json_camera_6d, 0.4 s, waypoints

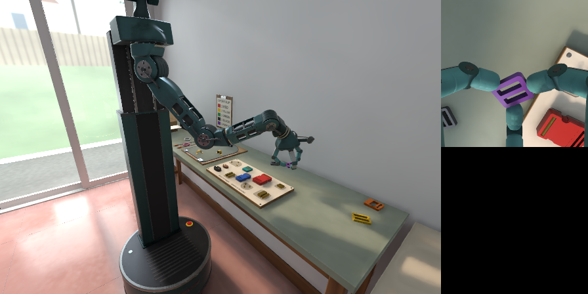R 303 85 863, 25 91 32, -84 37 -40, 32, tips 0 -25 137, 19 11 135, -22 13 137. Base. Camera 463, 0 -93 -36
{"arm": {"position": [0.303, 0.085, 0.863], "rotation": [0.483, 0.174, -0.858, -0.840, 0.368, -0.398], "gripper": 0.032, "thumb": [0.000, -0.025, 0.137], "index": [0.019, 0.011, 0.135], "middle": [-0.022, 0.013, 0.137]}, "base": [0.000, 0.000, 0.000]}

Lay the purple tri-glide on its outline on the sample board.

{"arm": {"position": [0.262, 0.097, 0.812], "rotation": [0.833, 0.101, -0.543, -0.539, 0.363, -0.760], "gripper": 0.017, "thumb": [0.000, -0.022, 0.135], "index": [0.018, 0.011, 0.135], "middle": [-0.019, 0.011, 0.135]}, "base": [0.000, 0.000, 0.000]}
